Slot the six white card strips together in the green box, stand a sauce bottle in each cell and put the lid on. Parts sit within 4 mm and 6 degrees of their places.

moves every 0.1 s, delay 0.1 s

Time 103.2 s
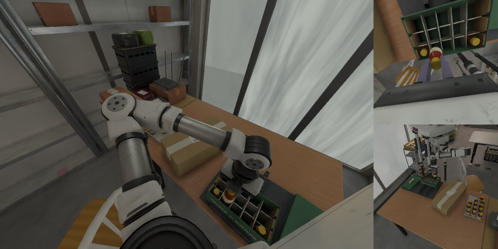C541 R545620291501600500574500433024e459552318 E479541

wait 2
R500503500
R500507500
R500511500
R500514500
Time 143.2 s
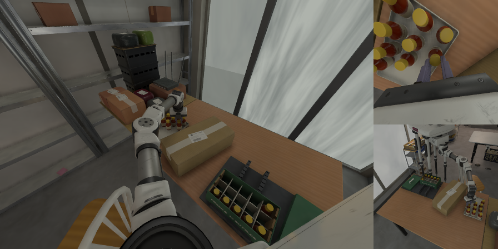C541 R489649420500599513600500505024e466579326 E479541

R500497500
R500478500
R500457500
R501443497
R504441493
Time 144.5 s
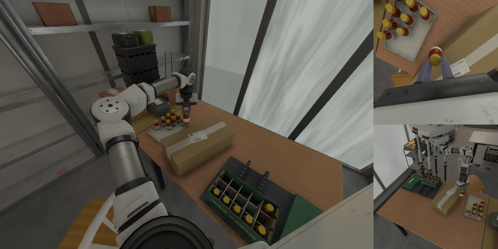C541 R504611395499599513600500505024e451552314 E479541

R531501447e489497491
R531501448e490505495
R531501448e495502497
R532500448e499497498
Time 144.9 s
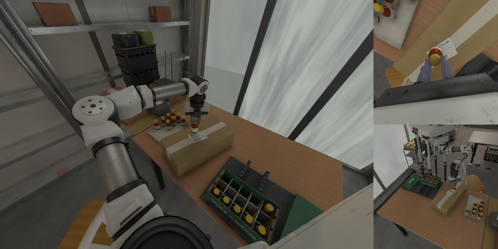C541 R516611373499599513600500505024e446550309 E479541

R532500447e501506503
R531500448e504508506
R531502448e508501506
R531503448e513495507
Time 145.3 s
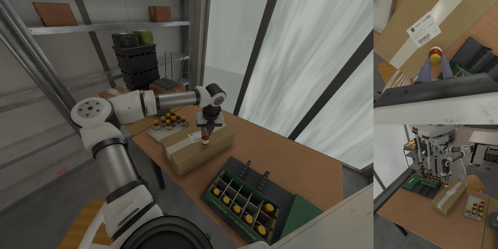C541 R529611351499599513600500505024e446551310 E479541

R531504448
R531506449e520502514
R530510450e524512519
R528514453e527511519
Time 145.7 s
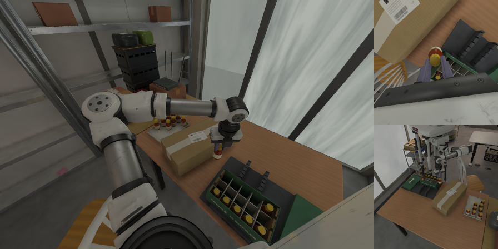C541 R542613330499599513600500505024e452549314 E479541

R521517465e523505514
R513517479e516503509
R505512490e507504505
hold
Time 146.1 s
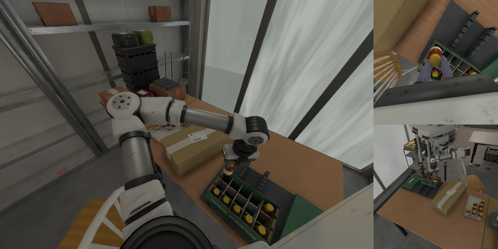C541 R550619315499599512600500505024e462552320 E479541

R500500500
hold
hold
hold
R501503500
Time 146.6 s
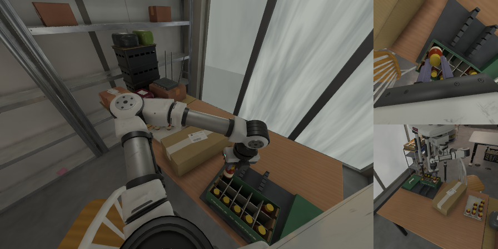C541 R551621314500599512600500505024e462553320 E479541

R501506500
R501510500
R501513500
R501520500
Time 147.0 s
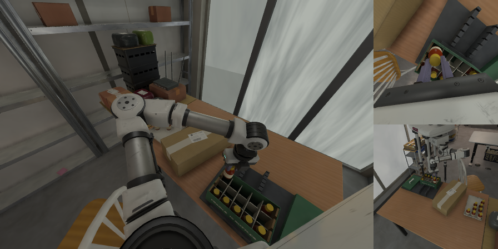C541 R551623314499599512600500505024e463554321 E479541

R500527500
R500531500
R500531500
R500530500
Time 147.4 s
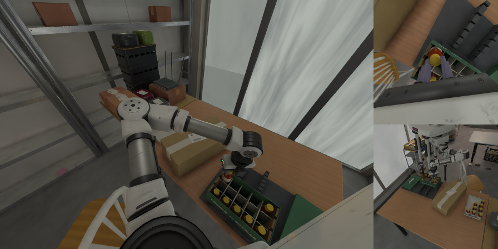C541 R551634314499599512600500505024e465559323 E479541

R500528500
R500519500
R500510500
hold
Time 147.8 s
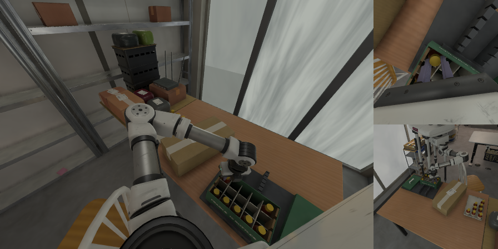C541 R551645314499599512600500505024e466564324 E479541

hold
R500501500500500500510
R500501500500500500504
hold
hold
